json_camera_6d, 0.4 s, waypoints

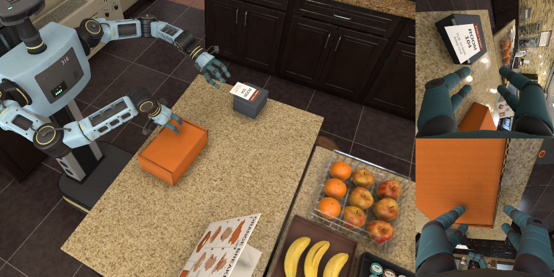R -146 -59 1188, 30 31 90, -84 -36 40, 64, tips 18 -41 131, 19 39 131, -19 39 131, -19 -39 131. L 59 -239 1260, 69 72 4, 24 -18 -95, 47, tips 19 32 131, 19 -31 131, -19 -33 131, -19 32 131. Base. Camera 1883, -1 -60 -80
{"right": {"position": [-0.146, -0.059, 1.188], "rotation": [-0.448, 0.881, -0.153, -0.843, -0.359, 0.400], "gripper": 0.064, "thumb": [0.018, -0.041, 0.131], "index": [0.019, 0.039, 0.131], "middle": [-0.019, 0.039, 0.131], "ring": [-0.019, -0.039, 0.131]}, "left": {"position": [0.059, -0.239, 1.260], "rotation": [0.685, -0.665, 0.296, 0.239, -0.179, -0.954], "gripper": 0.047, "thumb": [0.019, 0.032, 0.131], "index": [0.019, -0.031, 0.131], "middle": [-0.019, -0.033, 0.131], "ring": [-0.019, 0.032, 0.131]}, "base": [0.000, 0.000, 0.000]}

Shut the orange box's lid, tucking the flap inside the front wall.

{"right": {"position": [-0.146, -0.058, 1.190], "rotation": [-0.450, 0.880, -0.151, -0.844, -0.364, 0.394], "gripper": 0.049, "thumb": [0.019, -0.036, 0.131], "index": [0.019, 0.039, 0.131], "middle": [-0.019, 0.040, 0.131], "ring": [-0.019, -0.040, 0.131]}, "left": {"position": [0.064, -0.284, 1.309], "rotation": [0.531, -0.686, 0.497, 0.304, -0.393, -0.868], "gripper": 0.047, "thumb": [0.019, 0.032, 0.131], "index": [0.019, -0.031, 0.131], "middle": [-0.019, -0.033, 0.131], "ring": [-0.019, 0.032, 0.131]}, "base": [0.000, 0.000, 0.000]}
